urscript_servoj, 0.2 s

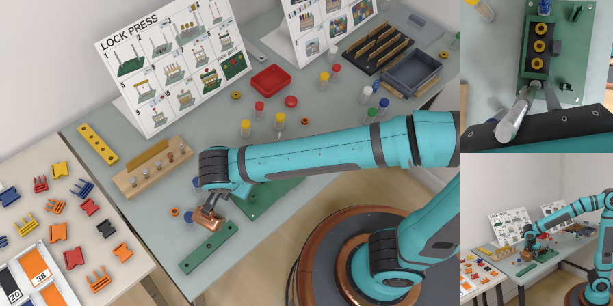R joints -21 -6 123 -19 71 -59, 519 103 31, -1 -34 -94, -100 3 0, 29. Camera 304 525 949, 26 -47 -84, -88 -48 0
servoj([-0.3707, -0.1033, 2.1555, -0.3392, 1.2424, -1.0317])
rq_move(189)

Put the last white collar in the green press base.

servoj([-0.3704, -0.1067, 2.1502, -0.3378, 1.2502, -1.0353])
rq_move(173)
